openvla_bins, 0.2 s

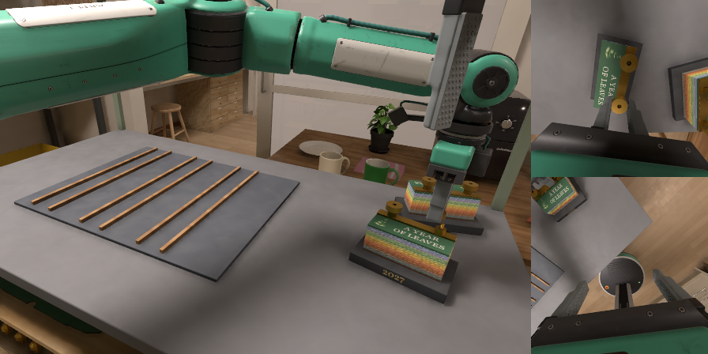R 157 -24 186, -4 90 43, 51 39 -77, 110. L 281 53 530, -4 90 43, 59 -33 74, 25. Base. Camera 387, 4 -90 -43

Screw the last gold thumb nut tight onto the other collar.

128 128 128 128 128 128 255 130 130 127 128 128 128 35 128 128 128
